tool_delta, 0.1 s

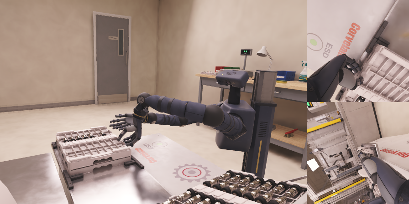R -151 309 1141, -32 -64 -69, -80 58 -17, 28, tips 56 104 74, 26 141 101, 5 153 102, -18 145 97, -40 123 85. L -135 396 932, -82 55 -15, -54 -84 -10, 19, tips 16 -30 123, 21 -63 125, 4 -64 125, -12 -61 122, -27 -63 110. Camera 1158, 1 21 98, 100 -4 0

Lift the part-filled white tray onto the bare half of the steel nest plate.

R500499500500500500501t500501500i500503496m500500500r500500500l500500500 L499499500503500501495t500497499i500501500m500501500r500501500l500501500
